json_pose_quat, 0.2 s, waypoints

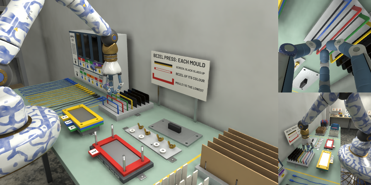R 507 131 123, -1 0 -100, 97 24 -1, 10, tips 0 -15 145, 10 6 145, -10 6 145. Base. Camera 96 -732 473, 51 78 -35, 83 -55 -2
{"arm": {"position": [0.507, 0.131, 0.123], "rotation": [0.005, -0.615, -0.788, 0.003], "gripper": 0.010, "thumb": [0.000, -0.015, 0.145], "index": [0.010, 0.006, 0.145], "middle": [-0.010, 0.006, 0.145]}, "base": [0.000, 0.000, 0.000]}

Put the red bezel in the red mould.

{"arm": {"position": [0.519, 0.160, 0.120], "rotation": [0.002, -0.662, -0.749, 0.000], "gripper": 0.016, "thumb": [0.000, -0.017, 0.146], "index": [0.013, 0.007, 0.146], "middle": [-0.014, 0.008, 0.147]}}
